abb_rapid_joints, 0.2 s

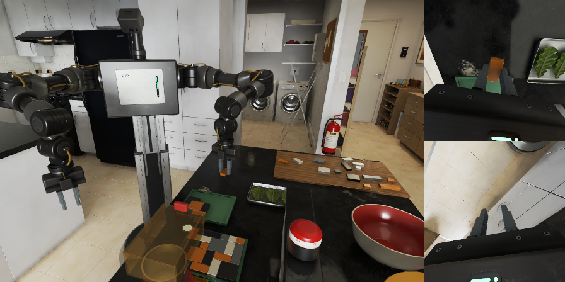R joints 92 23 -111 79 -71 6 120, 589 -225 1012, 0 0 -100, -45 90 0, 30. L joints 90 51 -109 115 -73 -8 113, 445 347 1000, 0 0 -100, 64 77 1, 25. Torso joints 880. Base. Camera 1329 118 1496, -92 18 -36, 19 98 0
T_ROB_R: MoveAbsJ [92.4,23.2,-110.6,79.1,-71.1,5.9,120.1], vmax, fine, tool0;
T_ROB_R: g_MoveTo 29.8;
T_ROB_L: MoveAbsJ [90.3,51.1,-109.0,114.6,-73.0,-7.7,112.7], vmax, fine, tool0;
T_ROB_L: g_MoveTo 24.8;
Set_torso [880.2];
Set_base [0.0,0.0,0.0];

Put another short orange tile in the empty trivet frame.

T_ROB_R: MoveAbsJ [92.4,23.2,-110.6,79.1,-71.1,5.9,120.0], vmax, fine, tool0;
T_ROB_L: MoveAbsJ [91.1,42.1,-111.4,112.3,-70.3,-6.8,123.3], vmax, fine, tool0;
T_ROB_L: g_MoveTo 20.8;
